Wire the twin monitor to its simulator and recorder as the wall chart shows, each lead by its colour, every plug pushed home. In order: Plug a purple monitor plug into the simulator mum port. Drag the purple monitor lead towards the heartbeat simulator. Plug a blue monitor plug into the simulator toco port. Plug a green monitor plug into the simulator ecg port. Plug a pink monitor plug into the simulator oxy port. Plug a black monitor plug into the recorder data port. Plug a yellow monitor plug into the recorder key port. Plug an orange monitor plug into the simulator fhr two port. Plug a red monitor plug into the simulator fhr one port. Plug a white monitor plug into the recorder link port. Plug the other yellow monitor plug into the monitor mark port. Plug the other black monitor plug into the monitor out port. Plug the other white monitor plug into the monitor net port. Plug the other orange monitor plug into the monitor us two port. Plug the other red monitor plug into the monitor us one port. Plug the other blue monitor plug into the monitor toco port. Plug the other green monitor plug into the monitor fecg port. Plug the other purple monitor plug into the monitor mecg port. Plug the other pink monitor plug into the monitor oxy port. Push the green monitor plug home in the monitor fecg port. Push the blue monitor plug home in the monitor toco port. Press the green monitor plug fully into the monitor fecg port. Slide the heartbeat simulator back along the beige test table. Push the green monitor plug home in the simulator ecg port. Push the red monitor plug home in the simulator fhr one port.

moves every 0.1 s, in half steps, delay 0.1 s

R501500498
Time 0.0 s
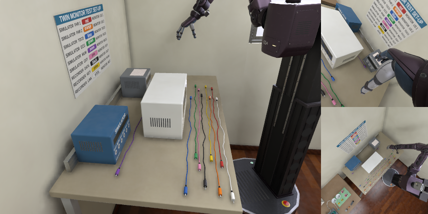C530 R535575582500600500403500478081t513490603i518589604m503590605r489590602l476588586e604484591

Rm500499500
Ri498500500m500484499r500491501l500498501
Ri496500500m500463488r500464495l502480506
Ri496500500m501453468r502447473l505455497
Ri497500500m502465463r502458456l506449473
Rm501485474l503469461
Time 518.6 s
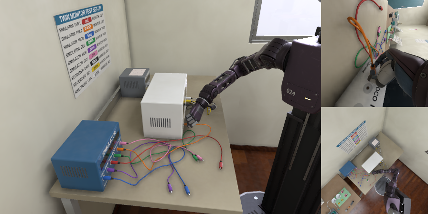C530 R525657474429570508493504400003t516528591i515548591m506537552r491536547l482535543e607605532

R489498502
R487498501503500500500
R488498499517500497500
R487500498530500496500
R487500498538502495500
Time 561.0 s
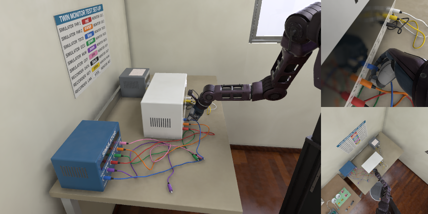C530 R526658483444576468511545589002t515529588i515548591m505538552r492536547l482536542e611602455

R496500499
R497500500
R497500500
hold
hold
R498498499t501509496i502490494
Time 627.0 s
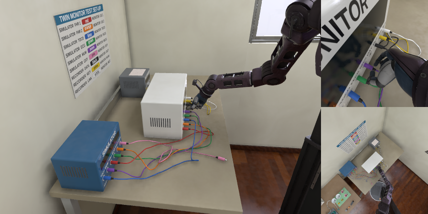C530 R536651502445577467506543590008t515525590i515553591m506538553r492536547l482535543e618587463

R530484492t499499501m500500505r500498505l501498505
Rm500500505r500500504l500499502
Rm500499504r500500502l500500501
R498500499m500499504r500500502l500500501
R501498496500498500500t500498500i500502500
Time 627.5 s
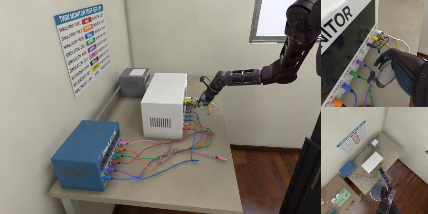C530 R542648501445577467506543590009t515524590i515554591m506537561r492534552l482534547e622586462

R504496481497488498500r500500502
R505494462492474497500r500500502l500500501
R505492445491460496500l500500501e517470532
R505490430489452495500l500500501
R507488424486446495500l501499502
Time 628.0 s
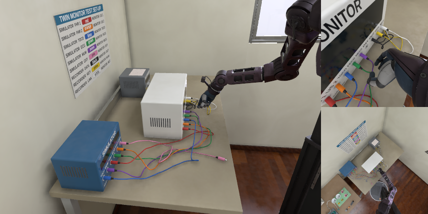C530 R543647492455576453489548587011t515522590i515556591m506536562r492534555l482533548e626581467

R507488424485444494500
R505490427488442496500
R502492428490442500500
R500496434492442504500
R500498438493442507500
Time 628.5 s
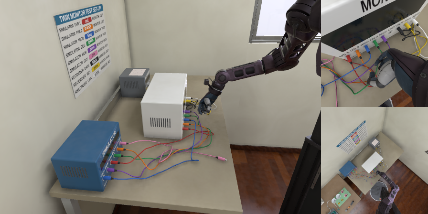C530 R546645473487571431451556567011t515522590i515556591m506536562r492534555l483532550e625575474

R498500444495444511500
R495502448498444513500
R493504451498444516500
R494506454497446518500
R494506457498446520500
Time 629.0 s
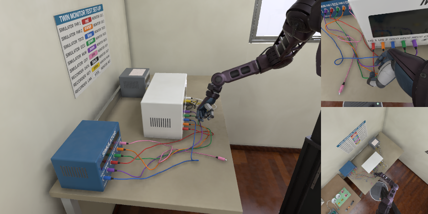C530 R546645460515569429420550532011t515522590i515556591m506536562r492534555l483532550e619576475

R495508459499446522500
R493508461501448523500
R493508461501448523500
R495508459501448523500
R495508459501448523500
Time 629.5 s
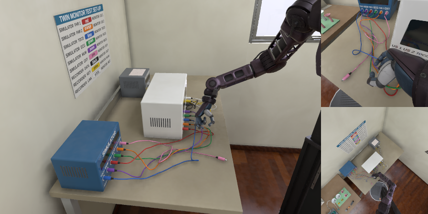C530 R545648450533573440406533489011t515522590i515556591m506536562r492534555l483532550e612580473

R495508462499448522500
R496508460499446522500
R495506459501446520500
R495506459502448521500
R496508460501448523500
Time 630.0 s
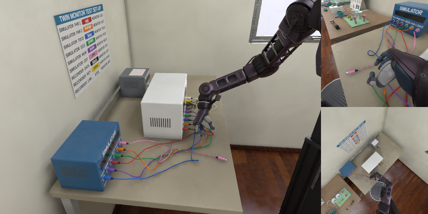C530 R545650441542581458417515446011t515522590i515556591m506536562r492534555l483532550e603583470

R497508459499448522500
R498506462499450522500
R497506466501456520500e467500494
R498504472500464514500e469494502
R499504480500474510500e476494503
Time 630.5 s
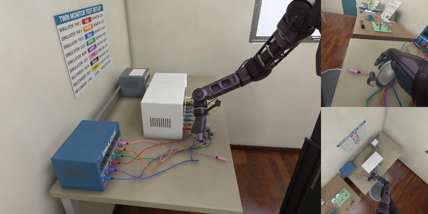C530 R544652432540589476446502416011t515522590i515556591m506536562r492534555l483532550e595584467

R500502490
hold
R501498498500500500500
hold
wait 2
R514512490
